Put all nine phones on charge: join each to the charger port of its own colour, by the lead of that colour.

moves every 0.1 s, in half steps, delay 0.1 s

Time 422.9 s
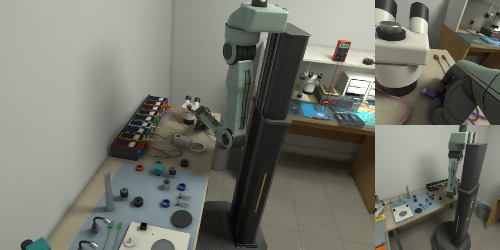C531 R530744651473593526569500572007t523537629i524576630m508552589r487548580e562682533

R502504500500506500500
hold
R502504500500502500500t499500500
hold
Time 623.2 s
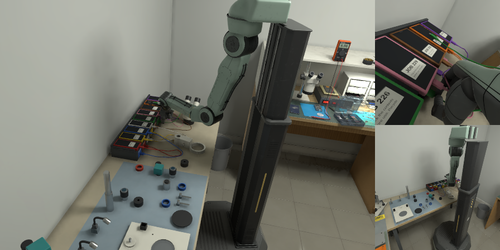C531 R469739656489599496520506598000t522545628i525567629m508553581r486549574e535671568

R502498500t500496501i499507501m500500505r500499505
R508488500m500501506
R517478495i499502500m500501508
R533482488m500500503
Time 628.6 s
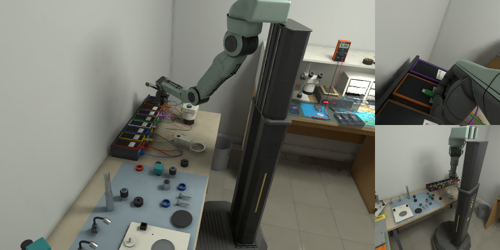C531 R458725695477597507529500596000t522545628i525564631m508553590r486548580e519657594

Rt501502499i501495498m500500498r500500498
Rt501504498i501494497m500499496r500500496
hold
Rt500505498i501494497m500500496r500500496
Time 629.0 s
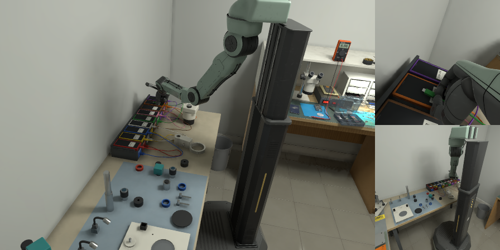C531 R458726695477597507529500596000t523545628i525563631m508552587r486548577e519657594

Rm500500496r500500497
Rm500500496r500500497
Rm500500496r500501497
R500498498t501507497i502493496m500500496r500501497
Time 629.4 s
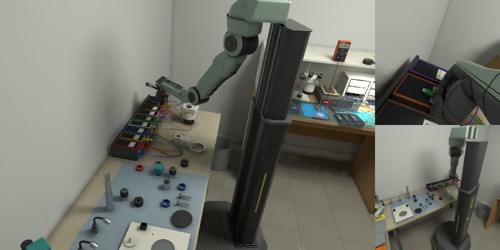C531 R458726695477597507529500596000t522545628i525563631m508552582r486548573e519657594

R500486498i502492496m500500496r500501497
R503478484500498498500i501493496m500500497r500501497
R510482461t500505498i499495497m500501497
R514492442500498498500r500502498
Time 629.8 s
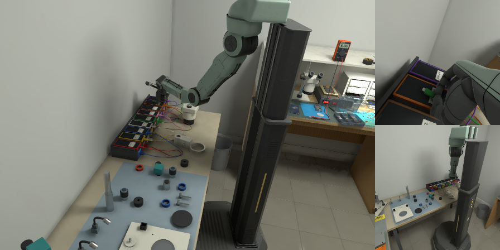C531 R458723692478597506529500596000t522545629i526562631m508552577r486550569e521660590

R516496432500496498500i501495497m500502499
R515498427498496498500t501506497i501494497
R517500428498496498500t501507497i501493496
R516502430498496498500t501508497
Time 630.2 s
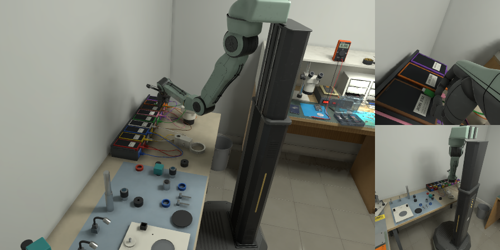C531 R462722677479598506526500596000t522545629i525562631m508554576r486552568e529667578

R517502428498496498500t501509496i502492495
R515500427498496498500
R516500430498498498500
R516500430498496498500
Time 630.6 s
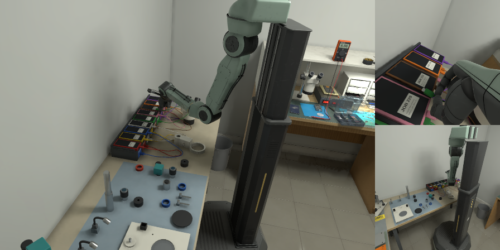C531 R466722661480598505524500597000t522545629i526562631m508554576r486552568e537672567

R516500430498496498500
R517500428498496498500
R517500428498496498500
R512506439498498498500
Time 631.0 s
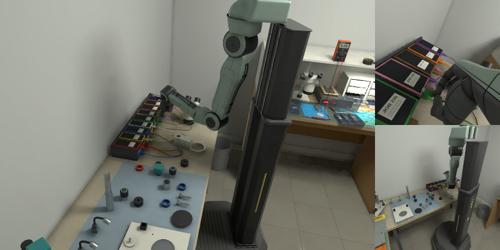C531 R470722645482598504521499598000t522545629i527562631m508554576r486552568e545674557

R504518458498498498500
R498526477t501508496
R495528493t501505498i499495497
R494520499498500500500t501504498
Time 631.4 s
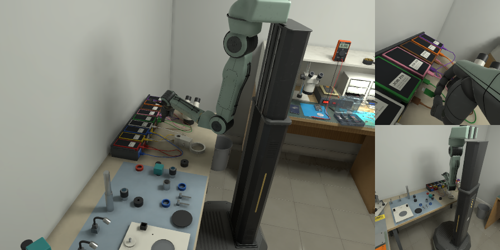C531 R471726637483599504520500598000t521545629i526562631m508554576r486552568e548674554

Rm500499501r500500501
hold
R500500500
hold
hold
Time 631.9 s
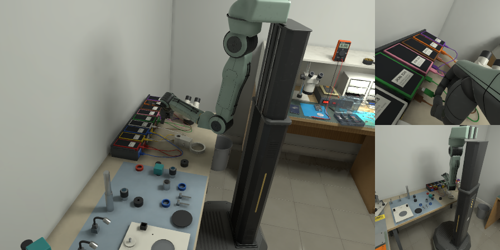C531 R470728637483599503520500598000t522545629i525562631m508553577r486552569e547674555

hold
hold
hold
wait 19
R496500501499500496500
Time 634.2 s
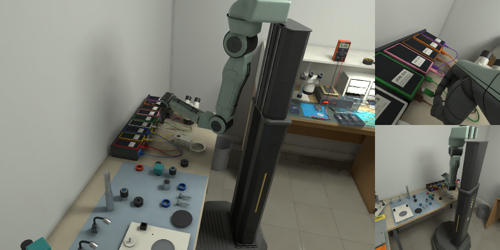C531 R470728637483599503520500598000t522545629i525562631m508553577r486552569e547674555

R494498501500500490500
R491498502500500492500
R489500502
R489500502
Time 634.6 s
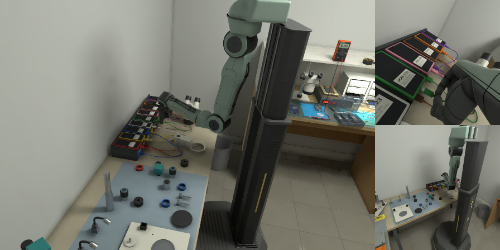C531 R468728638488599503520500598000t522545629i525562631m508553577r486552569e544674557

R492500500
R494498501
hold
Rt501505497i501495497
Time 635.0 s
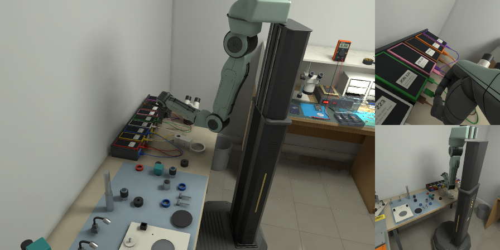C531 R467728638488599503520500598000t521545629i525562631m508553577r486552569e543674557

Rt501506497i501494496
R496500501t502508496i502492495
R492500500t502510495i502490494r500500499
R487498502t502512494i502489493m500501499
R483496503
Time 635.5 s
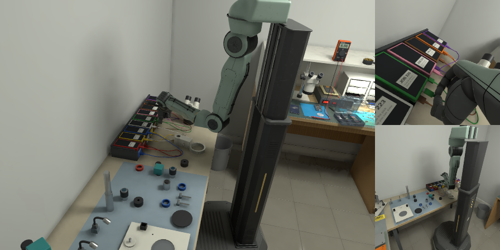C531 R467728638488599502520500598000t521545629i526562631m508553577r486552568e543674558

R479496502
R482496500
hold
hold
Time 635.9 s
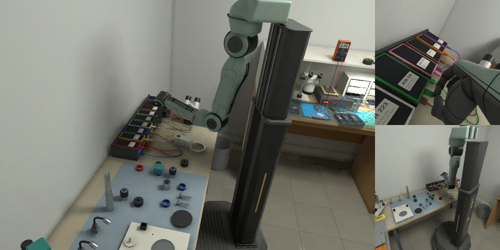C531 R466727638489599502521500598000t521546629i527563632m508554576r486552568e541673558

hold
R490498500t503509495i500489493m500499501r500500501
R494500499t502501498i499498496m500499506r500498505
R498500498t502492499i499510498m500500507r500497508
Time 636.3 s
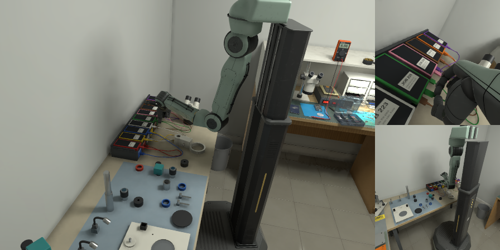C531 R466727638488599503520500598000t520546629i526563632m508554577r486552568e542673558

R502500498t502489500i498515499m500498510r500499507
Rt501489501i498516501m499499509r500499507
R502498500t500494501i498508501
R506484499t500498500i499502500
